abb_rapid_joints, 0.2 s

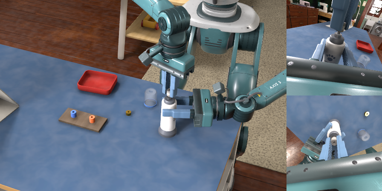R joints 99 6 -101 54 -77 88 -109, 578 -39 147, 0 0 -100, -41 -91 0, 14. L joints 56 24 -74 67 -13 35 -109, 579 -45 91, 26 -97 0, -97 -26 0, 40. Torso joints 322. Camera 1569 158 913, -76 -21 -61, -27 96 2
T_ROB_R: MoveAbsJ [99.2,6.4,-100.6,54.2,-77.1,87.5,-109.2], vmax, fine, tool0;
T_ROB_R: g_MoveTo 14.0;
T_ROB_L: MoveAbsJ [56.1,23.9,-74.2,66.8,-13.1,35.2,-109.3], vmax, fine, tool0;
T_ROB_L: g_MoveTo 40.2;
Set_torso [322.4];

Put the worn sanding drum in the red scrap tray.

T_ROB_R: MoveAbsJ [101.4,8.6,-99.7,57.1,-76.3,89.4,-108.5], vmax, fine, tool0;
T_ROB_R: g_MoveTo 0.0;
T_ROB_L: MoveAbsJ [56.0,23.9,-74.2,66.8,-13.1,35.2,-109.4], vmax, fine, tool0;
T_ROB_L: g_MoveTo 0.9;
